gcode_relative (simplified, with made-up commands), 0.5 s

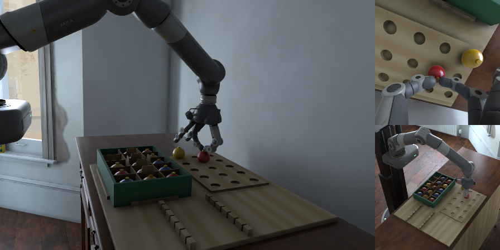R 724 53 1016, -1 4 -100, -31 95 4, 5, tips 0 -16 158, 30 125 157, 0 13 160, -30 125 157. Base. Camera 261 -821 1277, 40 90 -17, 91 -40 5

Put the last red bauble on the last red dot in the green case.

G91 G1 X-0.2 Y-0.1 Z4.6 A0.0 B0.0 C0.0 S0.5
M100 (thumb) 0.0 -0.8 -0.9
M100 (index) 0.0 -8.0 6.5
M100 (middle) 0.0 -3.3 -1.2
M100 (ring) 0.0 -5.0 5.2
